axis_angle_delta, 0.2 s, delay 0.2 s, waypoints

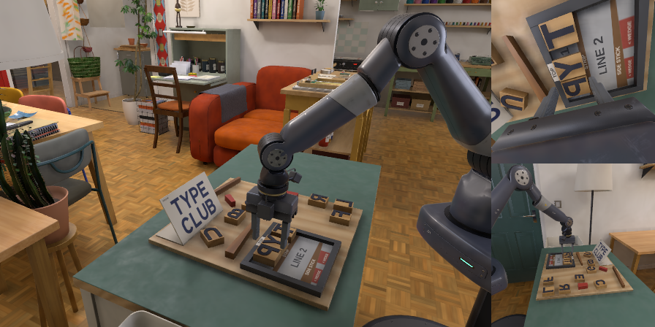R 580 -77 70, 0 0 -100, -78 63 0, 62. Base. Camera 781 550 540, -20 -90 -39, -98 21 2

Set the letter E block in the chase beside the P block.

position: -4.4 -8.4 2.3; rotation: 0.66 0.25 0.71 0.5; gripper: 6.6
base: 0.1 0.0 0.0
